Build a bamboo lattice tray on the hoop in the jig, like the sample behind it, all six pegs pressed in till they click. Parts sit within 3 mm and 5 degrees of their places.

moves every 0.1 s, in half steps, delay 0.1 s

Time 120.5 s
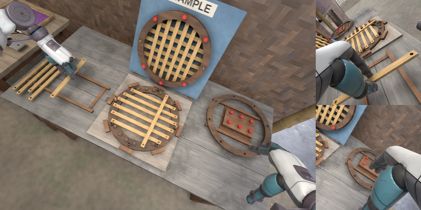C561 R583610257500600500538500593119t521486652i530630654m506630655e622600138 L419653365507600497409507541000t530454654i529421658m507450581e327598294

L604500458e526492523
L604500458e530492524
L604502458e533492527
L603502460499498497500e537492529
L603500460e543490531
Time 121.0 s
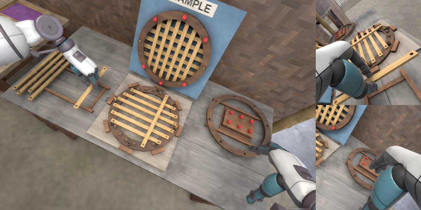C561 R583610257500600500538500593119t521486652i530630654m506630655e622600138 L446653354507600497409507541000t530454654i529421658m507450581e334595301

L604500458e547488532
L604500458e552488534
L604500458e556490535
L605500460e562488535
L606500458e565484533
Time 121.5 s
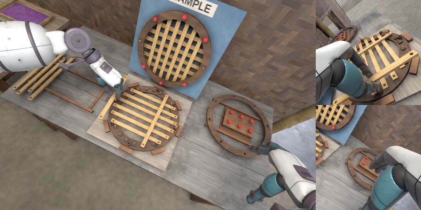C561 R583610257500600500538500593119t521486652i530630654m506630655e622600138 L472653343507600496409508540000t530454654i529421658m507450581e348592309

L604500458e566486532
L604500458e574486532
L604502458e579482529
L606500458e579484528
L604502458e584484525
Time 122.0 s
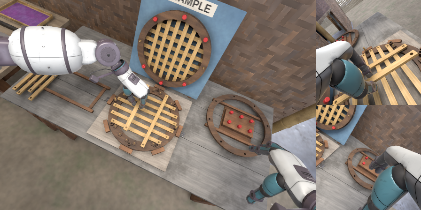C561 R582610257500600500538500593119t521486652i530630654m506630655e622600138 L499652332507600496409508540000t530454654i529421658m507450581e367587317

L603500460e588482522
L596514462e586490519
L586526467e579500517
L559538479
L529542488
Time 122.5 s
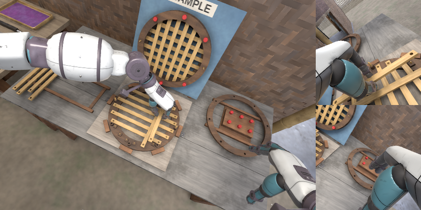C561 R583610257500600500538500593119t521486652i530630654m506630655e622601138 L524655322507600496409508540000t530454654i529421658m507450581e389584323

L507532498
hold
L499500502
hold
hold
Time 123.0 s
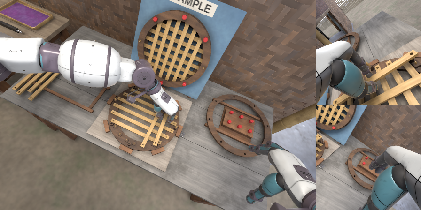C561 R582610257500600500538500593119t521486652i530630654m506630655e622600138 L528661320508600496409509540000t530454654i529421658m507450581e392587324

L499500502500506500500
L499500502501510498500
L500504500501508498500
L498508499500504500500
L500512500
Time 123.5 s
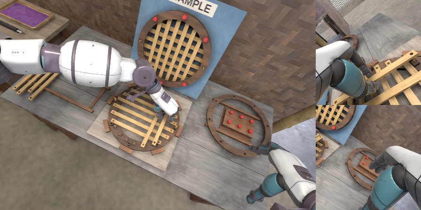C561 R583610257500600500538500593119t521486652i530630654m506630655e622600138 L528661320508600496411509544000t530454654i529421658m507450581e392589324

L500514500
L500516500e502502501
L500516500e502502501
L500514500e502502501
L500512500
